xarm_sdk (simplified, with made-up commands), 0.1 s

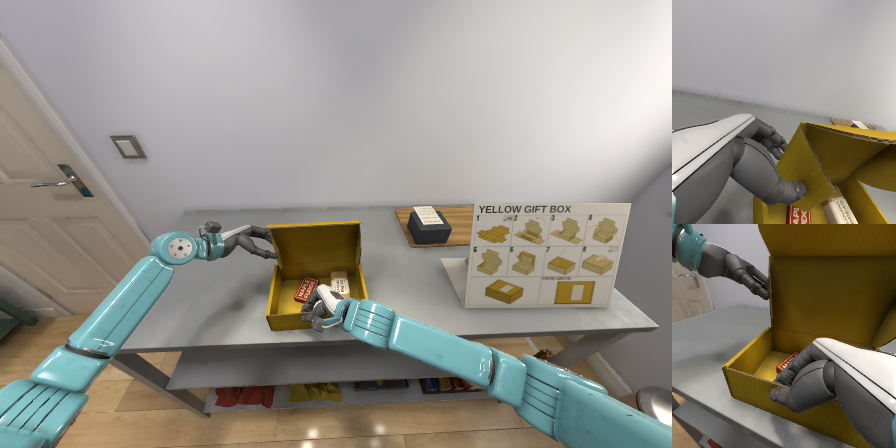R 423 56 68, -1 63 -78, 100 3 1, 0, tips 16 39 124, 21 50 126, 5 51 124. L 562 139 170, -3 -85 -53, -98 -7 16, 46, tips 14 -15 125, 21 -76 126, 4 -76 125. Base. Camera 128 -5 602, 77 -4 -63, -5 -100 0
right.set_servo_cartesian([423.1, 55.9, 68.4, 179.5, -38.9, 92.1])
right.set_gripper_position(0)
right.move_thumb(16.2, 39.0, 124.1)
right.move_index(21.3, 50.3, 125.5)
right.move_middle(5.2, 50.8, 123.8)
left.set_servo_cartesian([562.4, 139.0, 169.8, 163.2, -56.5, -71.8])
left.set_gripper_position(406)
left.move_thumb(14.5, -15.2, 124.5)
left.move_index(21.1, -75.9, 125.5)
left.move_middle(3.8, -76.2, 124.8)
base.move(0.0, 0.0, 0.0)

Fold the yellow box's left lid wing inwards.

right.set_servo_cartesian([422.0, 55.8, 57.4, 180.3, -38.1, 91.5])
right.move_thumb(19.2, 68.6, 109.7)
right.move_index(18.7, 29.1, 114.8)
right.move_middle(4.9, 43.1, 119.9)
left.set_servo_cartesian([563.3, 139.3, 169.4, 163.3, -56.5, -71.7])
left.set_gripper_position(418)
left.move_thumb(17.2, -14.0, 124.7)
left.move_index(21.1, -75.3, 125.7)
left.move_middle(3.8, -75.4, 125.0)
base.move(0.0, 0.1, 0.0)
